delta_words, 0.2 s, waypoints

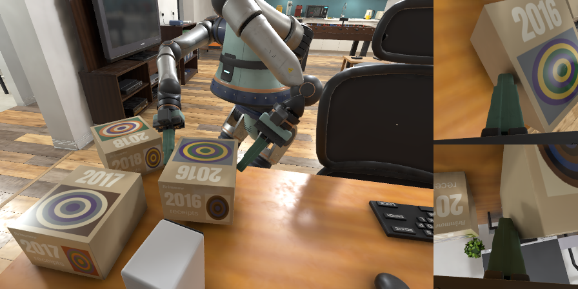R -120 351 489, 8 56 -83, 96 -25 -8, 0. L 68 345 461, -58 80 -14, -76 -47 45, 0. Camera 1203, 1 52 85, 100 -2 0

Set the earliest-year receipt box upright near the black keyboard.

R right 30 up 20 tipnear 1 ccw 1 tipright 1 open 1 L left 10 up 20 away 5 cw 1 tipleft 1 open 1
